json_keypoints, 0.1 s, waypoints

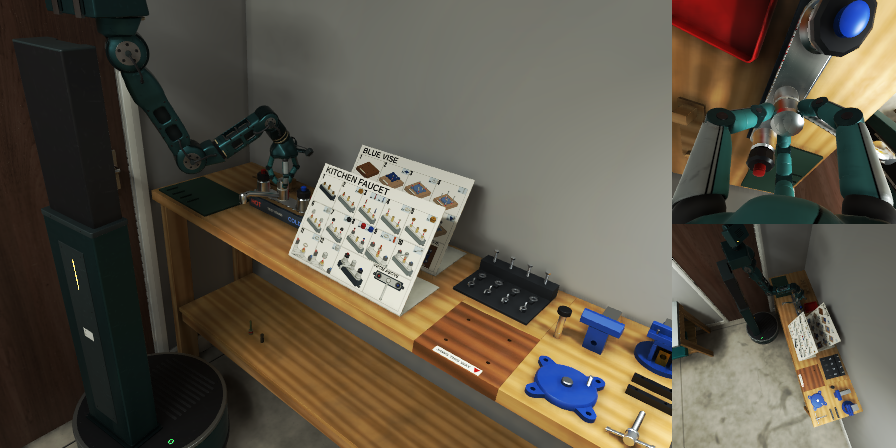R 472 -226 127, 0 0 -100, -97 24 0, 32, tips 0 -21 151, 24 14 152, -21 12 152. Base. Camera -792 -1238 791, 76 47 -45, 55 -83 5
{"arm": {"points": [471.6, -226.5, 247.2, 497.1, -232.3, 127.2, 446.7, -219.9, 127.1], "thumb": [0.0, -20.7, 150.6], "index": [23.6, 13.6, 152.0], "middle": [-21.4, 12.4, 151.6]}, "base": [0.0, 0.0, 0.000]}

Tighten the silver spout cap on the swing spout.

{"arm": {"points": [467.9, -225.5, 246.7, 486.0, -230.9, 126.8, 450.6, -220.1, 126.7], "thumb": [0.0, -14.6, 148.0], "index": [11.9, 7.2, 146.9], "middle": [-10.2, 6.2, 146.5]}}
